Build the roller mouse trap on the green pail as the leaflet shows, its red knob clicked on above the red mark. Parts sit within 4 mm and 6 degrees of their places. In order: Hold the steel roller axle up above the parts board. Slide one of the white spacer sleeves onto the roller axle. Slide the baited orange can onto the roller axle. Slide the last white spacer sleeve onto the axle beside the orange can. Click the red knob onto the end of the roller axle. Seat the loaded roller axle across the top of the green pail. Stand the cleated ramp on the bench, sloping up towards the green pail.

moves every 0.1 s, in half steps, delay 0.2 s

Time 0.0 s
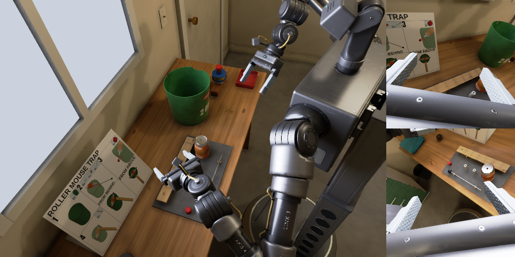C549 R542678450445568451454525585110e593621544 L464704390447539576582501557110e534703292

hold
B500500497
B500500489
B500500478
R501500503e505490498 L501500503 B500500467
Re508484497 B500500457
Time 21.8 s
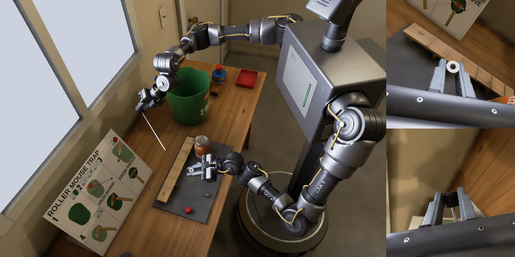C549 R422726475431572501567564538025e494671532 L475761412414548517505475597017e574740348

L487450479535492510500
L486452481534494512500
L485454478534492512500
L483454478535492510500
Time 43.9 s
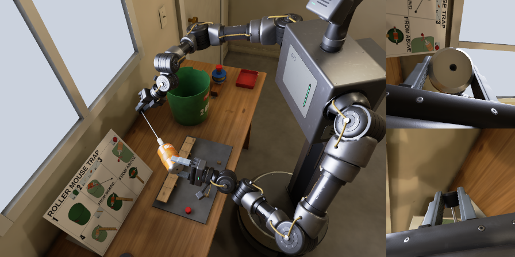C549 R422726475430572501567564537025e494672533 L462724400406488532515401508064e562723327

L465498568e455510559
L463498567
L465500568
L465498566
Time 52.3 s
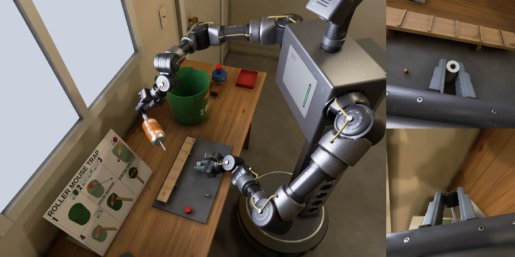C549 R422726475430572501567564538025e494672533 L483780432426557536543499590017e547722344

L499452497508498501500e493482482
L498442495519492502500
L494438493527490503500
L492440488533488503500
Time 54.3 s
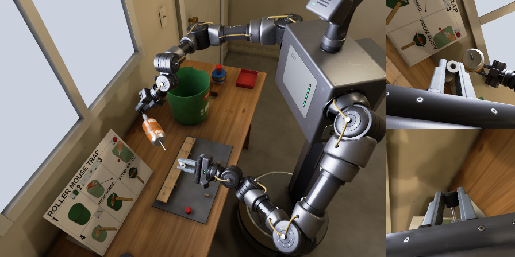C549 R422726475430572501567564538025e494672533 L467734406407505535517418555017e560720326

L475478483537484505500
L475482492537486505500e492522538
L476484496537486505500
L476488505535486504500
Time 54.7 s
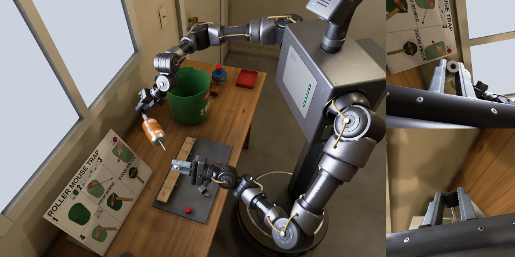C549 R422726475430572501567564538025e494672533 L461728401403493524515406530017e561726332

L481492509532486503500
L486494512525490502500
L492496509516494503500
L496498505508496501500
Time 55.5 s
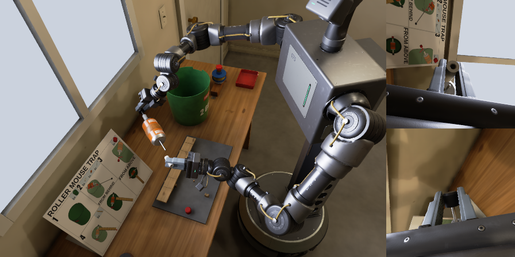C549 R422726475430572501567564538025e494672533 L456726403402485511515401507017e559732345

L501494509
L500490515
L500488520
L500490522499502502500
L497492523
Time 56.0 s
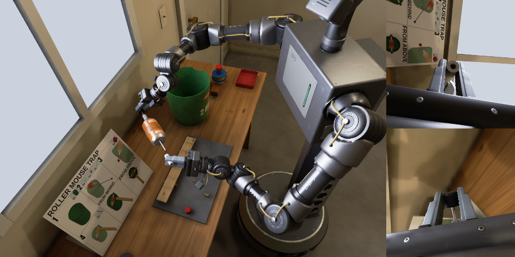C549 R422726475430572501567564538025e494672533 L456725405402485511515401507017e558732346

L493496521
L492498518
L491500516
L492500514
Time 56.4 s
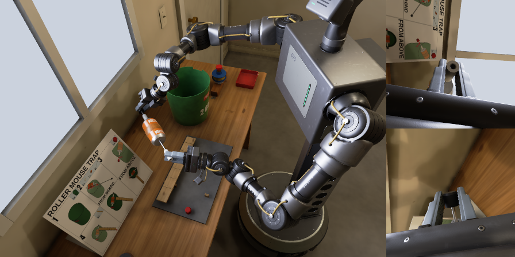C549 R422726475430572501567564538025e494672533 L455724410402485512516402507017e557732349

L495498513
L496500509
L498500504
hold
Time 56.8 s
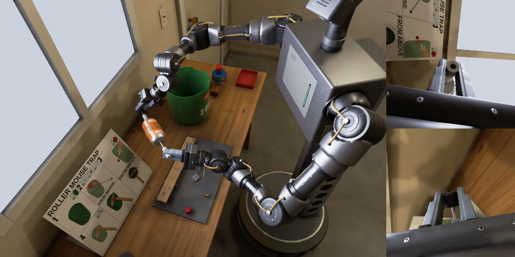C549 R422726475430572500567564537025e494672533 L454724413402485512516402507017e555732352

hold
hold
L496500509
L492500518
L484498532
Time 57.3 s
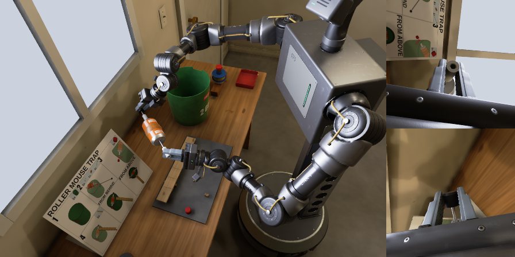C549 R422726475430572501567564537025e494672533 L453724413402485512516402507017e555732353

L478498541
L476498546e473494547
L476500546
L482500538
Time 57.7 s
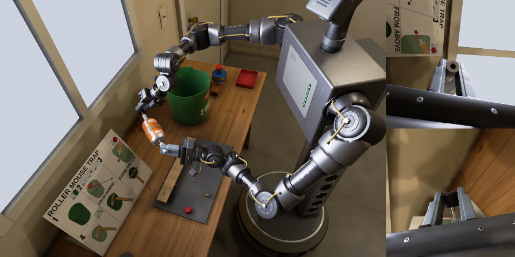C549 R422726475430572501567564537025e494672533 L449724421402485512516402507017e551732361

L487500525500500500527
L495498513
L498498504
hold
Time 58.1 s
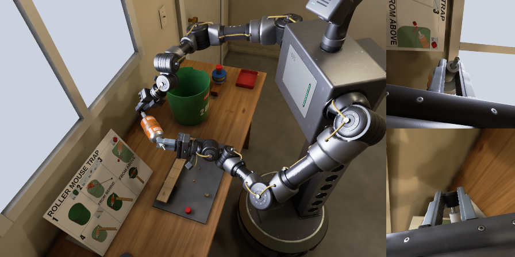C549 R422726475430572500567564537025e494672533 L446724427402484512517402507023e549732367

hold
hold
hold
hold
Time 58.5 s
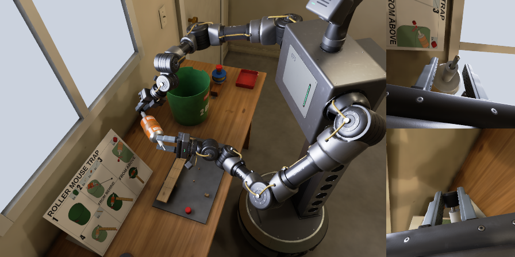C549 R422726475430572501567564538025e494672533 L446724426402485512516402507044e549732367

L514502497
L530504495500500500511
L553512488
L567516476
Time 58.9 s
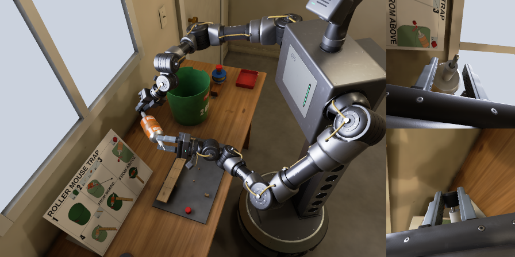C549 R422726475430572501567564538025e494672533 L448724426402485512516402507044e549732367

L567526455501500498500
L554528440502500494500e543508436
L536532437505502487500e532498431
R500500500 L522532442509504480500e525490432
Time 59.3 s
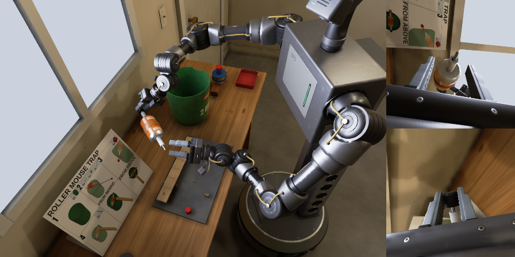C549 R422726475430572501567565537025e494672533 L460728420402486512515401507055e557736360

L513532449510504472500e518484432
L511530455510506467500
L511530455511506463500
L510530452513506464500
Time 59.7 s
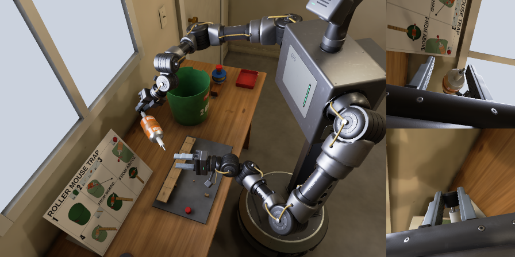C549 R422726475430572501567564538025e494672533 L465736407401504515496400500055e563733342

L510532450513506464500
L509532449511506463500
L510532452511506463500
L510532452511506463500
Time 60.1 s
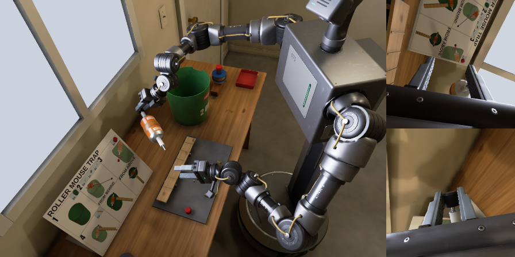C549 R422726475430572501567564538025e494672533 L466741399405524519474404493055e565727331

L510534452513506464500
L510534450513506464500
L510534452512508462500
L511532455512508462500
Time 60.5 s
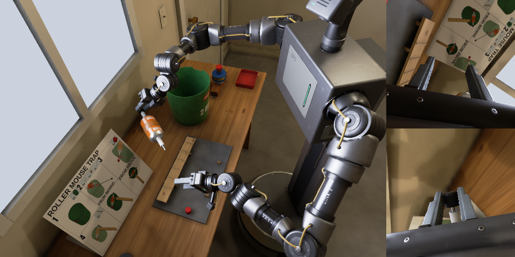C549 R422726475430572501567564538025e494672533 L468748389414544525452414487055e565716317

L510532456512506462500e481446472
L510532461511506463500
L509532463511506463500
L510530465512506462500
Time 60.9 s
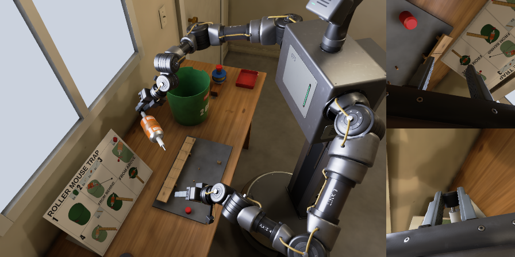C549 R422726475430572501567564538025e494672533 L470754380429562533431430483055e563705310

L509528469512506462500
L509526473511506463500
L510526476511506463500
L510524481511506463500
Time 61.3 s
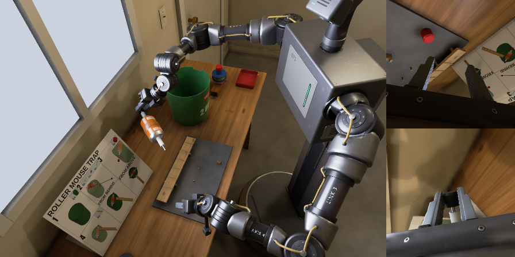C549 R422726475430572501567564538025e494672533 L472761373448575542415452481055e559699309

L508522486511506463500
L508520491511506463500
L508518497512506466500
L506514501512506468500
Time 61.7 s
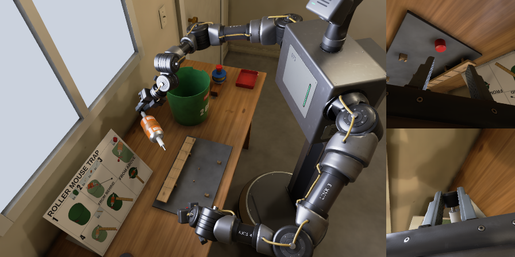C549 R422726475430572501567564538025e494672533 L473765369470582550405476482055e551695312

L506510502508506475500
L504506502505504483500
hold
hold
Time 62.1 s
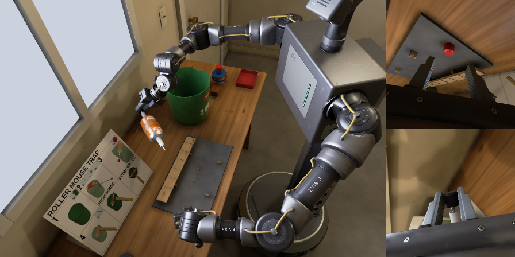C549 R422726475430572501567564538025e494672533 L475768369490582557401498485055e540692321

hold
hold
L498506504
L499514508
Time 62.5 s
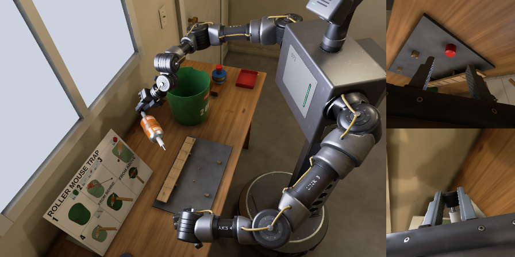C549 R422726475430572501567564538025e494672533 L475768369491582557401499485055e539692322

L499524517499498497500
L498532521
L498536525
L498538525
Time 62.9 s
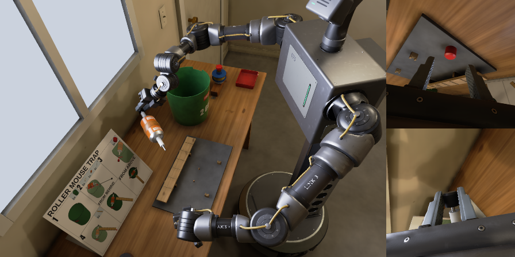C549 R422726475430572501567564538025e494672533 L475772371491582557401500484055e538694324

L498538525
L496536524
L496528520
L499518513
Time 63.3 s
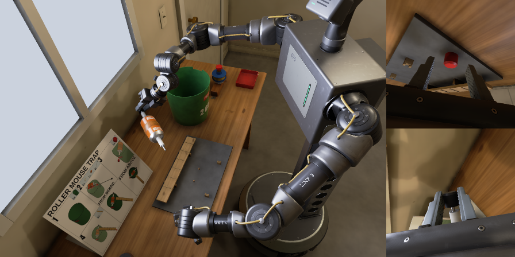C549 R422726475430572501567564538025e494672533 L474780377491582557401501484055e536698330

L499508506
hold
hold
L500500500500500500460
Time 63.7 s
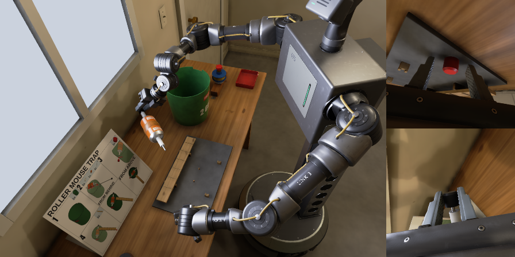C549 R422726475430572501567564538025e494672533 L473783378491582557401501484055e535700332

L500500500500500500460
L500500500500500500460
L500500500500500500460
L500500500500500500472
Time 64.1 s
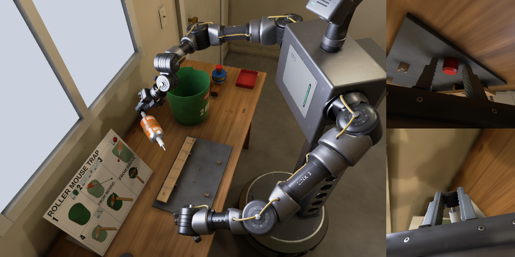C549 R422726475430572501567564538025e494672533 L473783378491582557401501484036e535700333

hold
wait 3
Le499490493
hold
R501496503 L502496501e498484488
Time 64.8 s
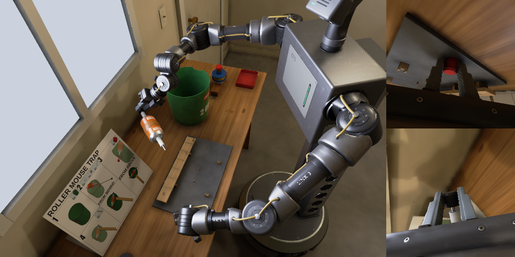C549 R422726475430572501567564538025e494672533 L473783378491582557401501484025e535700333

R504492510499498497500 L502490501499500502500
R509486524501494498500 L499480502498502504500
R519478543502488496500 L500466504497504512500
R525472559502486496500 L501454509496508520500
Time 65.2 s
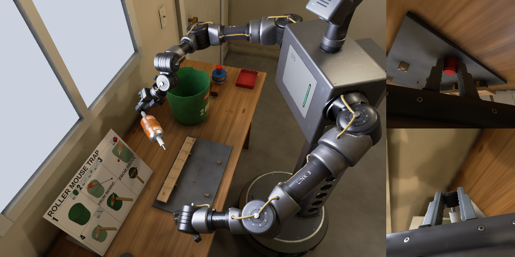C549 R422725476431572500567564538025e495671534 L473782379491582556401500484025e535697331

R528468566502484496500 L504450515493510527500
R527468568502484496500 L507450525493512532500
R527472568502484494500 L511454535491514535500
R527478570502482494500 L513456545493514536500
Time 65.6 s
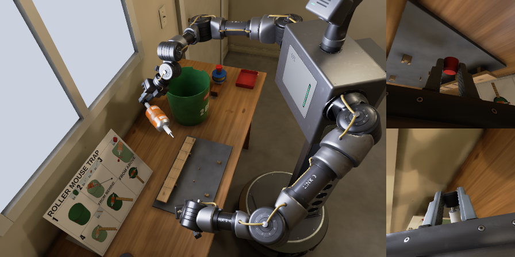C549 R426721487432573495564562545025e499668546 L473775380484583554401488489025e539695323

R528482571502482494500 L518458555493514536500
R531486574502482494500e550482571 L521460563491514535500
R532488577502482494500 L525462574491514535500
R532492579504480495500 L528464577491514535500
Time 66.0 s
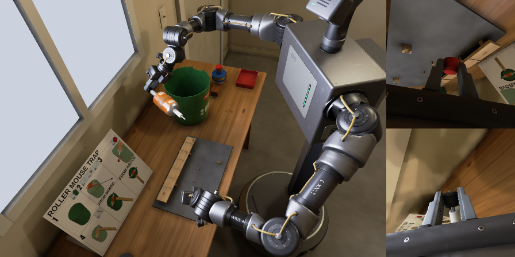C549 R433715502436576488560559555025e510665565 L477764390466579552408460501025e547696316

R531496581504480495500 L531464585491514535500
R533502581504480495500 L531466590491514535500
R533506581504480495500 L533466595491514535500
R532510579504482495500 L535470596492512534500
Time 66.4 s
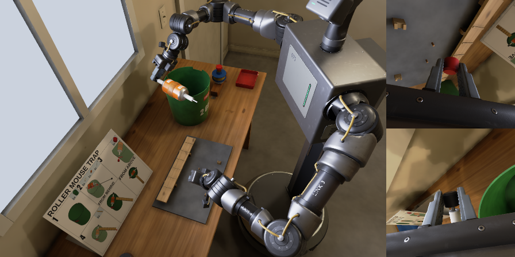C549 R438714516440578482554555563025e518663576 L482758404454573550419442511025e548699317

R531514574503484497500 L535470596493512532500
R527514564502484496500 L536474594493512532500
R519512547502488496500 L536474594493512532500
R512506529501494498500 L537474596493512532500
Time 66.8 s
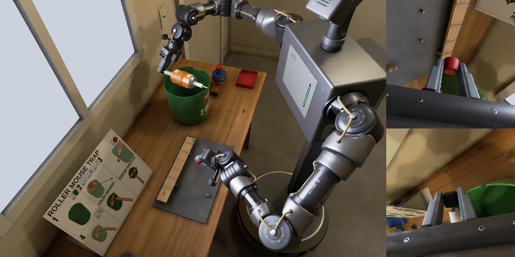C549 R445716533445580477546552572025e531662586 L488751423442564551437426522025e547707325

R506504511 L537472596493512532500e512566575
L537472596493512532500e514566584
R500498500501500498500 L538472599493510532500e517568597
R500498500 L537474596494510530500e521564609
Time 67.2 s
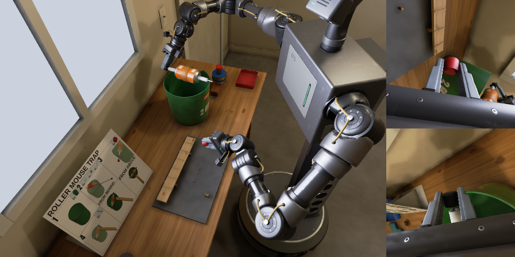C549 R448718539447581475543551575025e536662589 L497745446434552554459414532025e548722342

L535474596493510532500
L535472596493510532500
L537472596490510533500
L536470594490512533500
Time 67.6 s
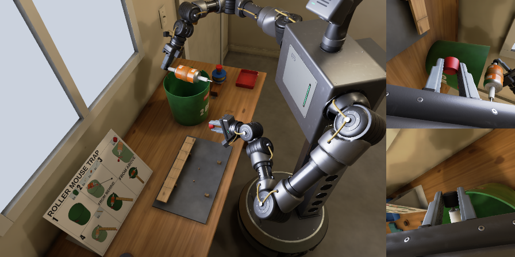C549 R448718540448582475543550575025e536662589 L504741463429542557477410538025e551731358

L538470594492512534500
L538468594492512534500e511506592
L538468590493512532500e507498586
L535468582492512529500e499492574
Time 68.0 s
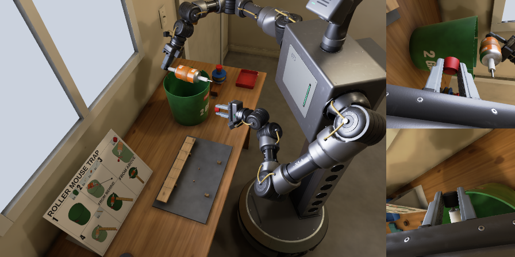C549 R448718540448582475543550575025e536662589 L512734485426527561504410544025e556738385

L526476561494510524500e488484554
L517484538496506516500e477478534
L508492517e482484516
L502498505
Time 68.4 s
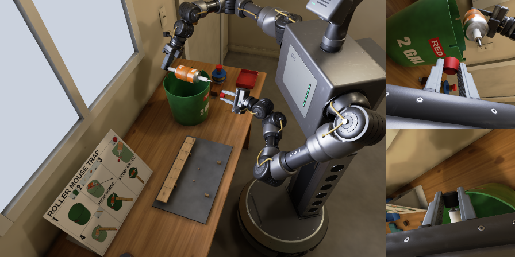C549 R448718540448582475543550575025e536662589 L518729499426517565522415548025e556736395

hold
hold
hold
hold
hold
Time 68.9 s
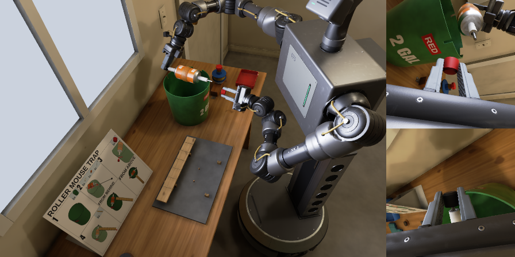C549 R448718540448582475543550575025e536662589 L519728501426515566526416548025e554734398

R502498496 L500500496
hold
hold
hold
R500502500503498499500 L502500501
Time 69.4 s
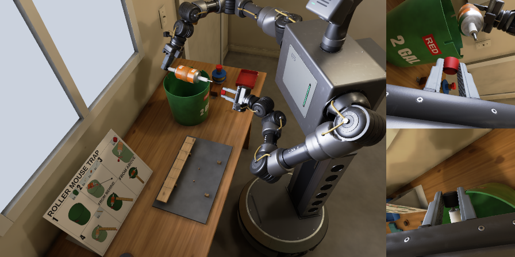C549 R448718539448582475543550575025e536662589 L519728501426515566526416548025e553734397

R497504501508498497500
R495506502515500491500 L502502501502500501500
R490506502520500489500 L502504501
R490510504523500486500
R491514505523500486500
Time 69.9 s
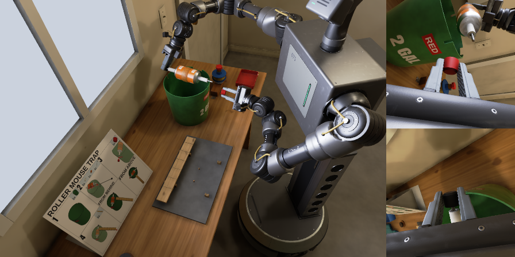C549 R447719540450584479543545578025e533662587 L519729501426515566526416548025e554734397

R493520506523500486500e451480462
R496528505523500488500e458480465
R498526504517500490500e467484471
R501522503512500492500e478494480
